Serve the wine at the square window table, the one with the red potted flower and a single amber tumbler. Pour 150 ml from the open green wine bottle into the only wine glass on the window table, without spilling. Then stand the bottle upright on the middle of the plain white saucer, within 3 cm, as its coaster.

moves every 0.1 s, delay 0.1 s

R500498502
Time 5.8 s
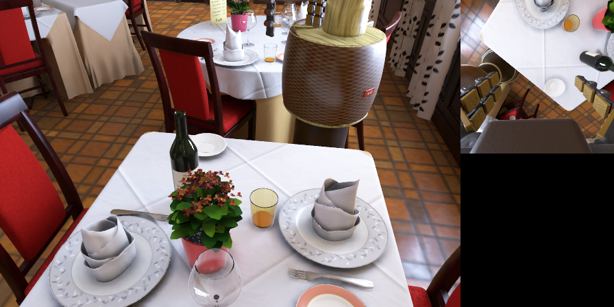C535 R542567471500600501418500443132e592455554

R500499502499501501500
R498501501497502502500
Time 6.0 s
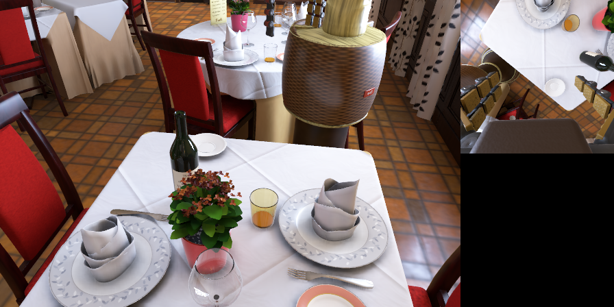C535 R542567471500600501418500443132e592455554

R496505501493503503500
R492508500490505505500
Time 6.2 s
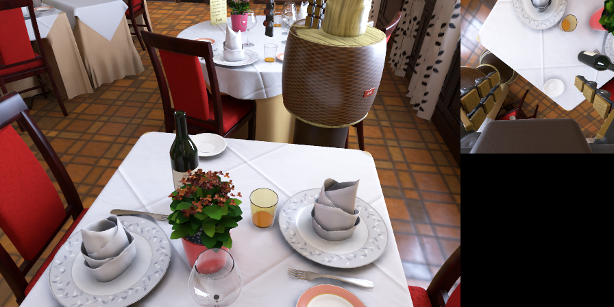C535 R541568471498600498417497445132e592455554

R489511500487506507500
R488513500486507508500
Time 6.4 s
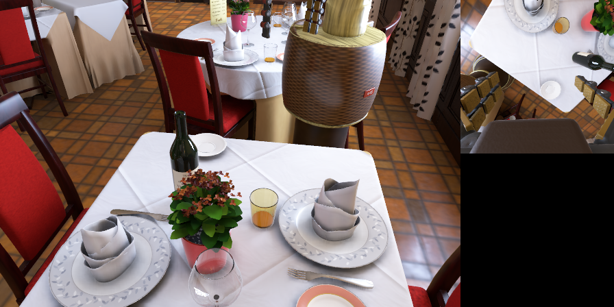C535 R540569471495600493415492447132e593454557

R488513500485508508500
R488513499484508508500
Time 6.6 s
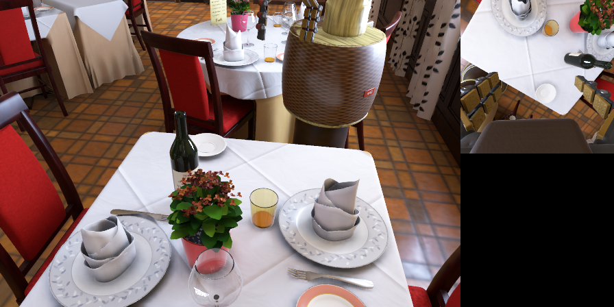C535 R537573471488597481413480454132e594454560

R488513499484508508500
R488513500484507508500
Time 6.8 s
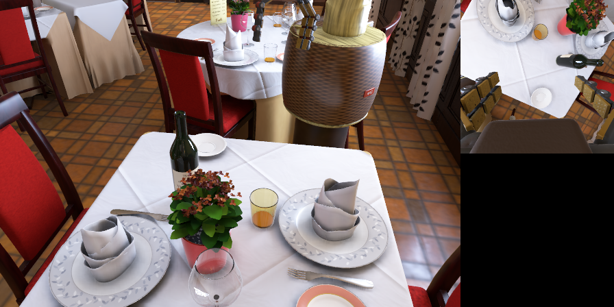C535 R534576470481594471412471462132e596454563

R488513500483507508500
R487513500483507508500
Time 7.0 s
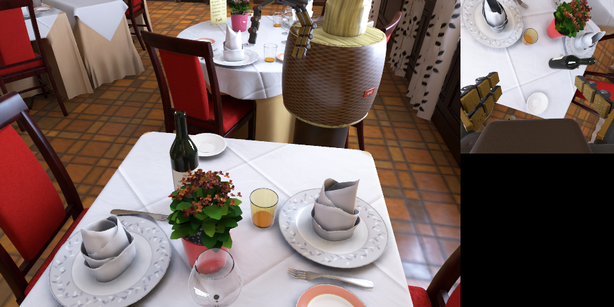C535 R532579470474589462412462471132e597455565

R487513499483507508500
R487514499483507508500
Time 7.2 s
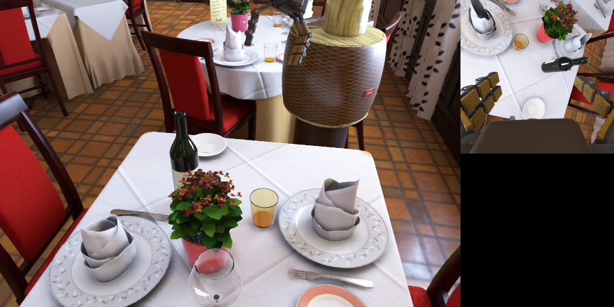C535 R529582469467582453413454480132e597456566

R487514500483507507500
R487514500483506507500
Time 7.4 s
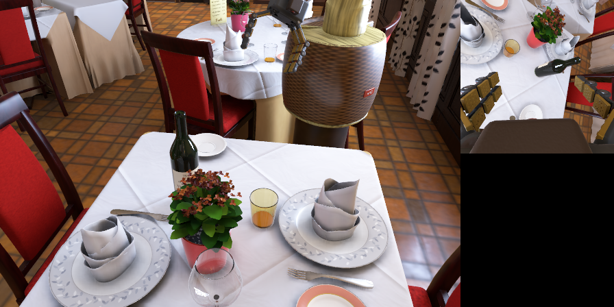C535 R527586469461574446415448490132e596458566

R487514500483506507500
R486515500483506507500
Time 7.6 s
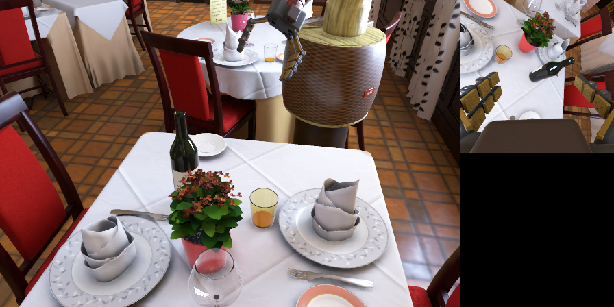C535 R524589468455566439417444500132e595461564

R485516500482506506500
R485518499482506505500
